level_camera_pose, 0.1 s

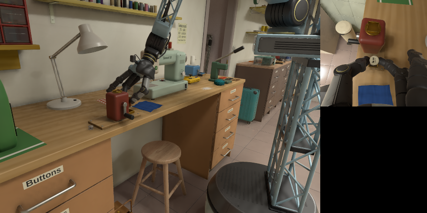R -122 246 843, -39 80 -46, -80 -4 60, 17, tips 0 -21 176, 30 100 175, 0 20 178, -30 100 175. Camera 327, 1 32 95, 100 -3 0
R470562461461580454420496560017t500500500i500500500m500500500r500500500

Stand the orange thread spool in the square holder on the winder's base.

R469563461461580454420496560002t500509497m500486495
